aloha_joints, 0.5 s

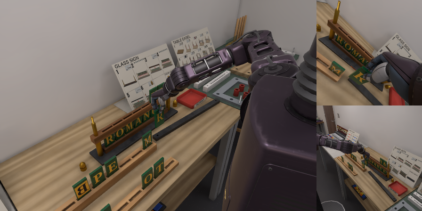R joints 68 87 -95 112 41 -46 69, 425 -404 191, -1 1 -100, 94 -33 -1, 4, tips 13 32 105, 20 48 106, 5 48 106, -8 36 48, -18 35 43. Torso joints 850. Base. Camera 142 265 729, 32 -75 -58, -92 -38 -1
[1.189, 1.518, -1.650, 1.963, 0.716, -0.811, 1.204, 0.04, 0.013, 0.032, 0.105, 0.020, 0.048, 0.106, 0.005, 0.048, 0.106, -0.008, 0.036, 0.048, -0.018, 0.035, 0.043, 0.850, 0.000, 0.000, 0.000]

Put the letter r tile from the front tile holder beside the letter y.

[1.331, 1.322, -1.618, 1.415, 1.156, -0.738, 0.665, 0.00, 0.014, 0.043, 0.101, 0.019, 0.042, 0.103, 0.004, 0.042, 0.103, -0.008, 0.035, 0.048, -0.018, 0.035, 0.043, 0.850, 0.000, 0.000, 0.000]
